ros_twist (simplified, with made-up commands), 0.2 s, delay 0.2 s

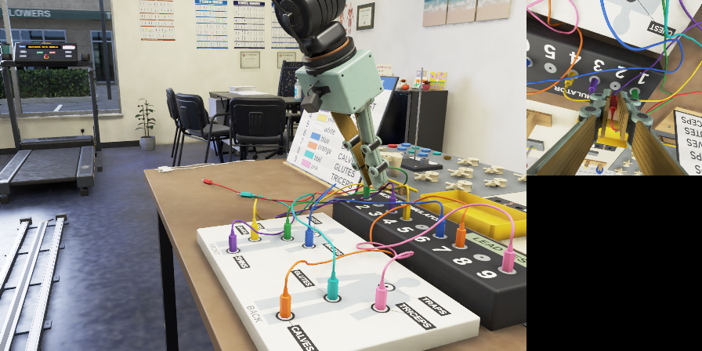R 931 -422 905, 46 9 -88, -18 98 0, 12. Base. Camera 454 -1122 1117, 33 91 -25, 94 -34 0

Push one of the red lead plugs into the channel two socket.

twist: {linear: {x: 0.000, y: 0.000, z: 0.000}, angular: {x: 0.00, y: 0.00, z: 0.00}}
gripper: {position: 0.000}
cmd_vel: {linear: {x: 0.000, y: 0.000}, angular: {z: 0.00}}
